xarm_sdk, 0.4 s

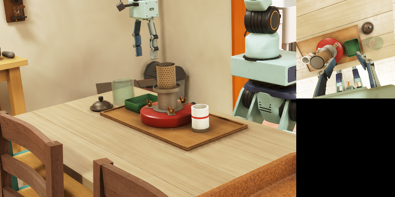R 517 -113 227, 1 0 -100, -3 -100 0, 80. Base. Camera 1494 1187 547, -57 -77 -29, -79 61 -7
arm.set_servo_cartesian([517.1, -112.6, 226.7, 180.0, -0.5, -1.4])
arm.set_gripper_position(491)
base.move(0.0, 0.0, 0.0)

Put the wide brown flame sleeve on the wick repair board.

arm.set_servo_cartesian([523.6, -17.1, 241.7, 180.3, -0.4, -1.4])
base.move(-0.2, 0.1, 0.0)
